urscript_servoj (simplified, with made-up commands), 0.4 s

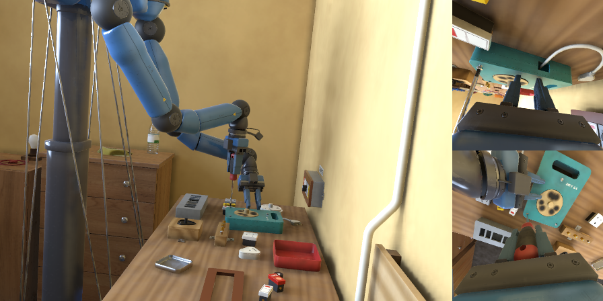R joints -47 29 73 0 -103 -168, 441 167 188, -1 0 -100, 57 -82 0, 33. L joints 15 13 63 46 -80 -100, 527 174 60, 19 -68 -70, 96 26 1, 29. Torso joints 830. Base. Camera 532 -1525 489, -7 99 -14, 99 9 9
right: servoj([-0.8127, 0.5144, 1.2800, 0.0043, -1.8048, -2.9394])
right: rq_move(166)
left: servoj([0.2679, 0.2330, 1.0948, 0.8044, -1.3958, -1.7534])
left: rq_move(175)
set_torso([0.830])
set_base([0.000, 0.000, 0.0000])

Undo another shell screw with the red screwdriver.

right: servoj([-0.8115, 0.5130, 1.2904, 0.0069, -1.8116, -2.6444])
right: rq_move(255)
left: servoj([0.2668, 0.2329, 1.0923, 0.8021, -1.3934, -1.7547])
